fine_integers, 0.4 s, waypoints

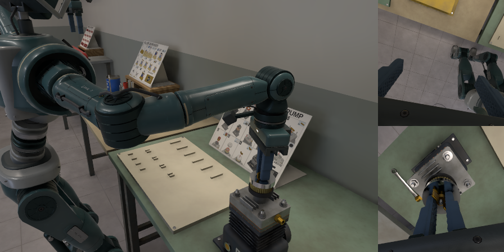R 359 -643 259, 1 -1 -100, 52 86 0, 15. L 283 395 512, 0 0 -100, 0 -100 0, 110. Base. Camera -95 -960 605, 55 73 -40, 80 -60 0
35938,-64335,25927,8433,30184,-87,1472,28253,39522,51185,-31413,-20,-35,11000,0,0,0

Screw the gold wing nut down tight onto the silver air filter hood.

36041,-64251,25927,9941,29723,-96,0,28272,39546,51187,-31414,-13,-33,11000,-9,-13,1
